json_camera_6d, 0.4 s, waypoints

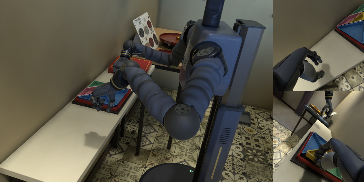R -84 -51 1422, -17 97 19, -23 15 -96, 0, tips 15 39 124, 23 54 125, 6 53 125, -10 43 56, -22 41 51. L -133 70 1040, -9 88 46, 94 23 -25, 23, tips 15 -28 125, 24 -66 125, 6 -66 125, -9 -40 66, -21 -39 60. Base. Camera 679, 9 -88 -46
{"right": {"position": [-0.084, -0.051, 1.422], "rotation": [0.957, 0.206, -0.202, -0.235, 0.150, -0.960], "gripper": 0.000, "thumb": [0.015, 0.039, 0.124], "index": [0.023, 0.054, 0.125], "middle": [0.006, 0.053, 0.125], "ring": [-0.010, 0.043, 0.056], "little": [-0.022, 0.041, 0.051]}, "left": {"position": [-0.133, 0.070, 1.040], "rotation": [0.323, -0.409, 0.853, 0.942, 0.227, -0.247], "gripper": 0.023, "thumb": [0.015, -0.028, 0.125], "index": [0.024, -0.066, 0.125], "middle": [0.006, -0.066, 0.125], "ring": [-0.009, -0.040, 0.066], "little": [-0.021, -0.039, 0.060]}, "base": [0.000, 0.000, 0.000]}

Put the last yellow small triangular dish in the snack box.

{"right": {"position": [-0.086, -0.033, 1.431], "rotation": [0.957, 0.208, -0.202, -0.235, 0.150, -0.960], "gripper": 0.000, "thumb": [0.016, 0.049, 0.121], "index": [0.023, 0.048, 0.123], "middle": [0.006, 0.048, 0.123], "ring": [-0.010, 0.044, 0.056], "little": [-0.021, 0.041, 0.051]}, "left": {"position": [-0.133, 0.070, 1.039], "rotation": [0.323, -0.409, 0.853, 0.942, 0.227, -0.247], "gripper": 0.023, "thumb": [0.015, -0.028, 0.125], "index": [0.024, -0.066, 0.125], "middle": [0.006, -0.066, 0.125], "ring": [-0.010, -0.040, 0.066], "little": [-0.021, -0.039, 0.059]}, "base": [0.000, 0.000, 0.000]}
